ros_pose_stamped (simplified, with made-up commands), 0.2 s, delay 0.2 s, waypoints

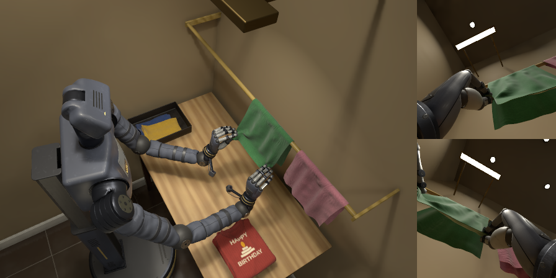R 664 -135 1172, 81 38 44, -43 -14 89, 0, tips 15 39 125, 21 50 126, 4 47 126, -12 47 122, -28 49 109. L 597 49 1187, 90 -6 43, 43 0 -90, 0, tips 14 -38 125, 20 -51 126, 4 -47 125, -12 -47 122, -28 -49 110. Base. Camera 199 -668 2248, 21 55 -81, 95 -30 4
right_pose: {position: {x: 0.6638, y: -0.1352, z: 1.1719}, orientation: {x: 0.270, y: 0.453, z: 0.704, w: 0.476}}
right_gripper: {position: 0.0000}
right_thumb: {thumb_x: 0.0148, thumb_y: 0.0387, thumb_z: 0.1254}
right_index: {index_x: 0.0213, index_y: 0.0499, index_z: 0.1255}
right_middle: {middle_x: 0.0037, middle_y: 0.0470, middle_z: 0.1258}
right_ring: {ring_x: -0.0121, ring_y: 0.0473, ring_z: 0.1219}
right_little: {little_x: -0.0275, little_y: 0.0490, little_z: 0.1093}
left_pose: {position: {x: 0.5966, y: 0.0488, z: 1.1875}, orientation: {x: -0.357, y: 0.396, z: -0.611, w: 0.585}}
left_gripper: {position: 0.0000}
left_thumb: {thumb_x: 0.0137, thumb_y: -0.0382, thumb_z: 0.1255}
left_index: {index_x: 0.0199, index_y: -0.0508, index_z: 0.1257}
left_middle: {middle_x: 0.0037, middle_y: -0.0471, middle_z: 0.1253}
left_ring: {ring_x: -0.0124, ring_y: -0.0472, ring_z: 0.1219}
left_little: {little_x: -0.0279, little_y: -0.0490, little_z: 0.1095}
base: {forward: 0.0000, left: 0.0000, turn_left: 0.000}

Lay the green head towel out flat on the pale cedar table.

right_pose: {position: {x: 0.6563, y: -0.1371, z: 1.1754}, orientation: {x: 0.268, y: 0.454, z: 0.705, w: 0.473}}
right_thumb: {thumb_x: 0.0168, thumb_y: 0.0597, thumb_z: 0.1168}
right_index: {index_x: 0.0203, index_y: 0.0385, index_z: 0.1210}
right_middle: {middle_x: 0.0048, middle_y: 0.0415, middle_z: 0.1223}
right_ring: {ring_x: -0.0121, ring_y: 0.0472, ring_z: 0.1219}
right_little: {little_x: -0.0270, little_y: 0.0493, little_z: 0.1092}
left_pose: {position: {x: 0.5935, y: 0.0482, z: 1.1898}, orientation: {x: -0.359, y: 0.397, z: -0.608, w: 0.586}}
left_thumb: {thumb_x: 0.0170, thumb_y: -0.0598, thumb_z: 0.1175}
left_index: {index_x: 0.0194, index_y: -0.0375, index_z: 0.1207}
left_middle: {middle_x: 0.0044, middle_y: -0.0425, middle_z: 0.1231}
left_ring: {ring_x: -0.0124, ring_y: -0.0474, ring_z: 0.1218}
left_little: {little_x: -0.0275, little_y: -0.0499, little_z: 0.1095}
